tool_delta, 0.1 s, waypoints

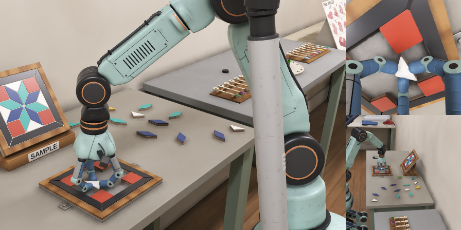R -156 587 888, -1 100 0, -99 -1 12, 19, tips 0 -18 132, 15 8 132, -14 8 133. Base. Camera 597, 2 40 91, 100 -5 0

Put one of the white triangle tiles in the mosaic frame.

R500500500500500500486t500501499i498499499m502499499 B501500500
